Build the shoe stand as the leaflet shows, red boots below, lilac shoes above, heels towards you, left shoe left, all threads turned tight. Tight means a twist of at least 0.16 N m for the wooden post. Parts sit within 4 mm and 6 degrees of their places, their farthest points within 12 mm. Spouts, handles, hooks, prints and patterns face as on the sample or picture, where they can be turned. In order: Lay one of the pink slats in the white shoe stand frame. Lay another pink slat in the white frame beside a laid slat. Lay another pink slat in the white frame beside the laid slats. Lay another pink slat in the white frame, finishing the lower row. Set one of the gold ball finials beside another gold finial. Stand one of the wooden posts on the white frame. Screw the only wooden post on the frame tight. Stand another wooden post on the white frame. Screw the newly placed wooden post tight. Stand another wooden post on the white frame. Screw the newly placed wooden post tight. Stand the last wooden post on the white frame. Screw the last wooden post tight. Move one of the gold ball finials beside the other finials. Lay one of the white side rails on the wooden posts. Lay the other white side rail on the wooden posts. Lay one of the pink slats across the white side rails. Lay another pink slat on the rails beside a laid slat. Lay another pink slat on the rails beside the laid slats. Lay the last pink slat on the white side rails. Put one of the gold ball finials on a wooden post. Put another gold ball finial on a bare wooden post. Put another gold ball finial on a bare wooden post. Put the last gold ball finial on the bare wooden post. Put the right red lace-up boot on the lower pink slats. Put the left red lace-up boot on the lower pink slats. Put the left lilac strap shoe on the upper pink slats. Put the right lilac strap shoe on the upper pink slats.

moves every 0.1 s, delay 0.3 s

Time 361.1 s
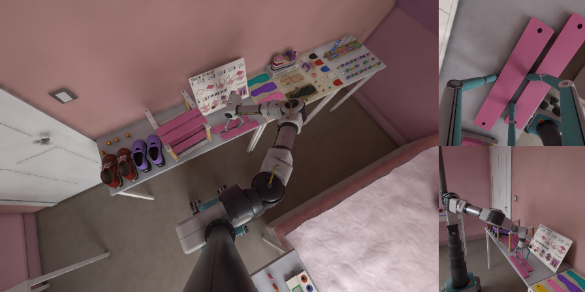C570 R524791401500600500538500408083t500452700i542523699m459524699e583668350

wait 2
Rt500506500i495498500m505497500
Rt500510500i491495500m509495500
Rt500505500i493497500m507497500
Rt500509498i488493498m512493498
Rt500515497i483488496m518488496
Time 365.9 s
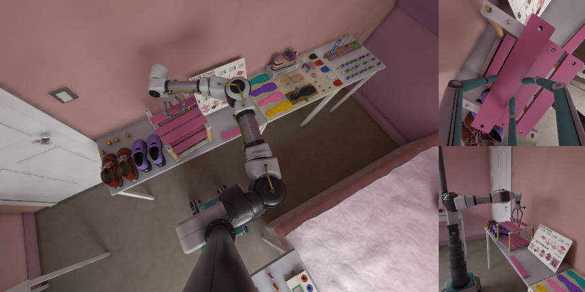C570 R434729390500600500555500416059t500456699i527517698m473517698e519644357

hold
hold
R500499498
hold
hold
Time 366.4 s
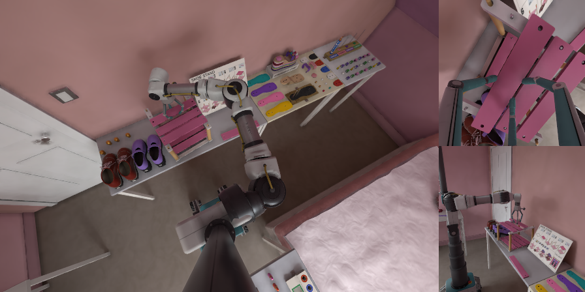C570 R433732390499600500555500416059t500456699i527517698m473517698e519646357

hold
R500501498501500499500
R500504497
R500506496501500498500
R500507497
R499507497
R499506498
R499506498
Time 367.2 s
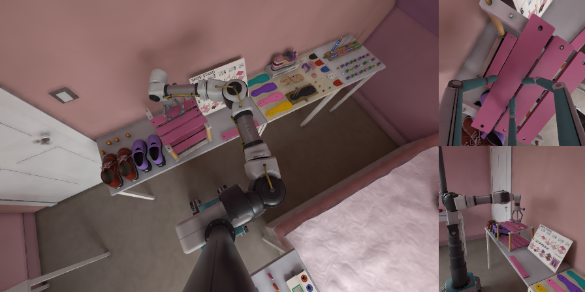C570 R433734390500600501555500416059t500456699i527517698m473517698e518647357

R500506498
hold
hold
hold
hold
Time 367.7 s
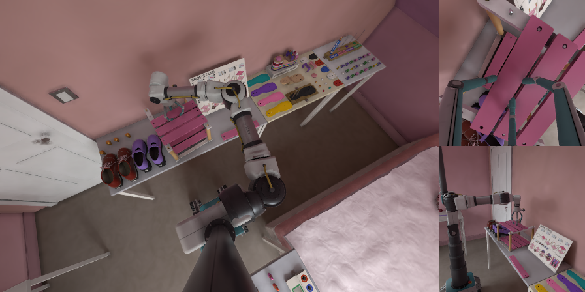C570 R433736390501600501555500416058t500455699i527516699m474516698e517648357

R499499500t500512499i498493499m501493500
R499498500t500499500i500500501m501500500
Ri501500500m499500500
Rt500499500i502500500m498500500
Rt500498500i503500500m497500500
Rt500498500i504501500m497501500
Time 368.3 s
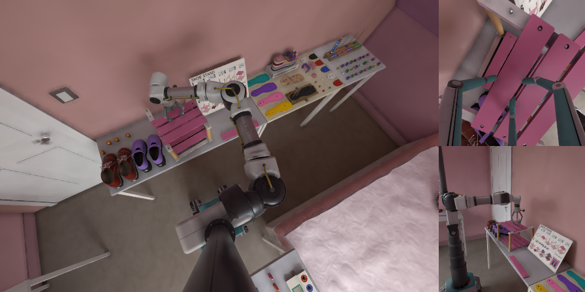C570 R433737390501600501555500416061t500454699i527517699m473518698e517649357

Rt500494500i512505500m488505500
Rt500497500i516507500m484507501
Rt500499500i516508500m483507501
Rt500503500i513507500m486507501
R500494497i511507500m488507500
R500486497t500503500i508507501m490507500
R500476496i505507501m493507500e500488499
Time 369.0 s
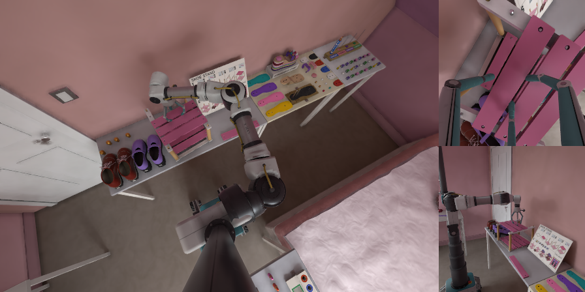C570 R433737390501600501555500416082t500449699i541521699m460521699e517648357

R501468496t500501500i501505501m498505500e500484499
R508463498500501500500i495499500m504500500e508480500
R520463499500502500500i493496500m507496500
R537469499i493495500m507496500
R553481499500503500500
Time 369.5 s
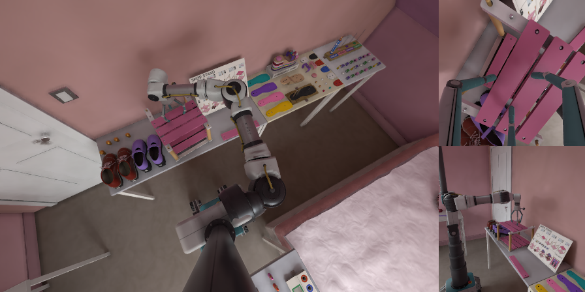C570 R433731390501600501555500416095t500452699i549529700m450528699e518645357

R564493499e563493506
R569504499499502500500
R570510499499502500500
R570515498499502500500
R570516498499502500500e563508494
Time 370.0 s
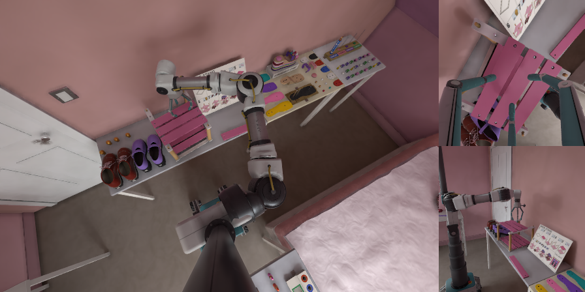C570 R451720391501600501552501415083t500452699i542524700m458525699e540638359

R570517498500502499500
R569516498500502499500
R569517497500502499500
R569517498500503500500e560512480
R570517498e558512477
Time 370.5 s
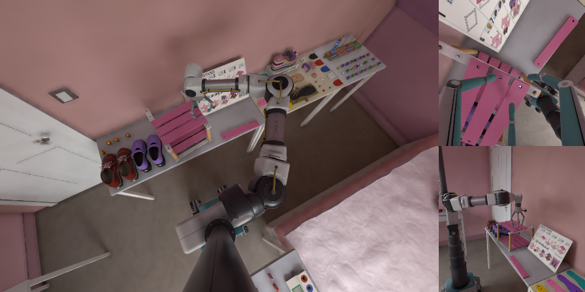C570 R479727391500600501550500413083t500452699i541524700m458525699e566641356

R569516498500502500500e556511474
R569517498500502500500
R568520499499502500500
R566525499499503500500
R561533499500503499500
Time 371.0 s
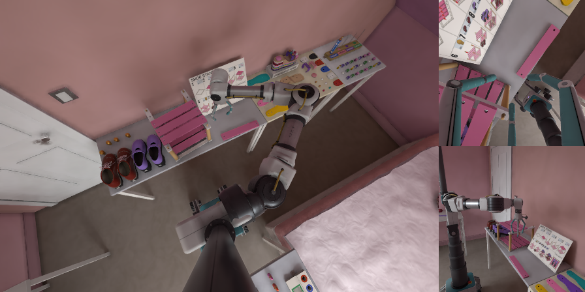C570 R507734391500600501547501412083t500452699i541524700m458525699e590646347

R554542498500503499500
R545552498
R534559499500502500500e512514490
R523565499500503500500
R513567499
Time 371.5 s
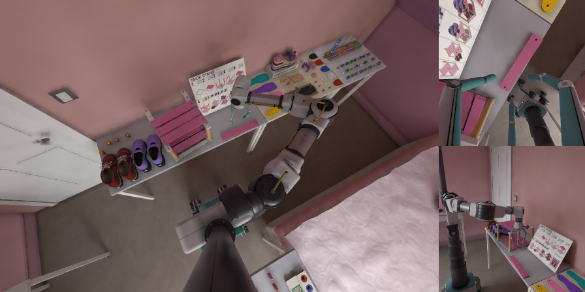C570 R532747391500600500544500410083t500452699i541524700m458524699e605653337

R506565498501502500500
R502557498
R501545498501501500500
R500532498
R500519499
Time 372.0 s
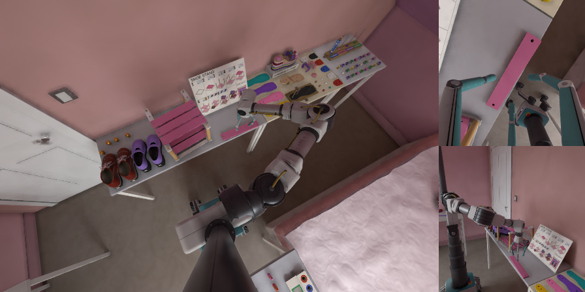C570 R540774391500600499541499409083t500452699i541524700m458525699e602660338

R499509499
hold
R499500498
hold
hold
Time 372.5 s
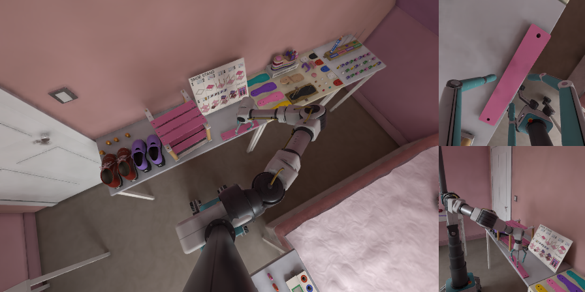C570 R541785391500600500540500408083t500452699i541524700m458525699e600663340

R501502495
R501506492
R501510492501499500500
R500511495e497502502
R500511497
R499510499500500500500
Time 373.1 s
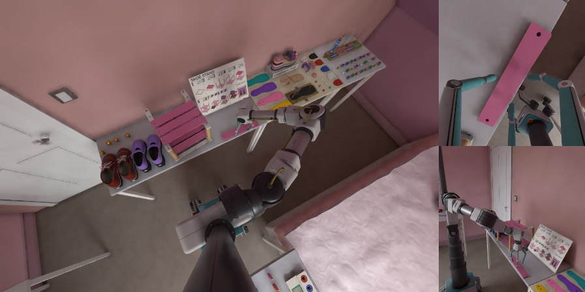C570 R541787390500600500540500408083t500452699i541524700m458525699e600664340

R500507499
hold
hold
hold
hold
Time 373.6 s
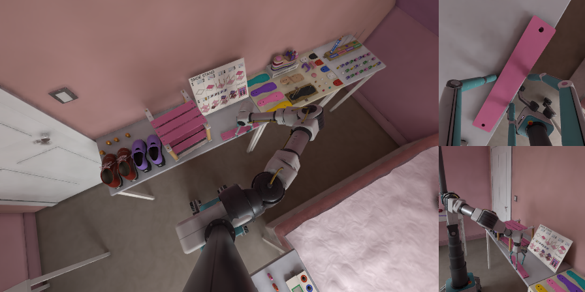C570 R541792389500600500541500409083t500452699i541524700m458525699e599665341

Rt500506500i495497500m505497500
Rt500510500i491495500m510494500
Rt500504500i494497500m506496500
Rt500508499i489493498m511493499
Rt500515497i483488496m517489497
Rt500517496i483487495m517489496
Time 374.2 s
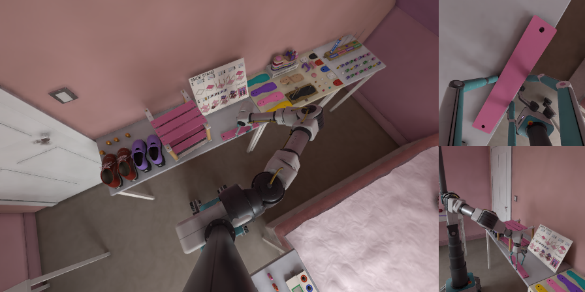C570 R541792389500600500541500409071t500458700i536522700m464522699e599665341

Rt500523496i485485496m515487496
Ri491485497m509485497
Rt500520497i493484498m506484498
Rt500519497i496484498m504484498
Rt500518498i498485499m502486499
